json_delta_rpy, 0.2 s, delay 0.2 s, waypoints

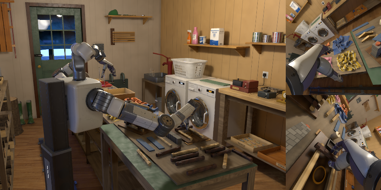R 705 -222 56, 24 0 -97, 26 96 7, 28, tips 14 25 124, 24 69 125, 6 69 125, -10 42 59, -22 41 53. L 480 380 366, 0 0 -100, -100 0 0, 96, tips 15 12 123, 21 -106 124, 4 -106 125, -13 -107 122, -28 -104 102. Base. Camera -593 -1330 685, 62 75 -23, 77 -64 0

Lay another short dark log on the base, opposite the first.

{"right": {"position": {"x": -0.2, "y": -0.4, "z": 5.6}, "grip": 0.31, "thumb": {"thumb_x": 0.1, "thumb_y": -0.8, "thumb_z": 0.0}, "index": {"index_x": 0.0, "index_y": -0.1, "index_z": -0.1}, "middle": {"middle_x": 0.0, "middle_y": -0.5, "middle_z": 0.0}, "ring": {"ring_x": -0.5, "ring_y": -0.1, "ring_z": 4.1}, "little": {"little_x": 1.3, "little_y": -2.1, "little_z": 4.5}}, "left": {"position": {"x": -0.5, "y": -0.5, "z": -0.4}}, "base": {"forward": 0.2, "left": 0.8, "turn_left": 0.0}}
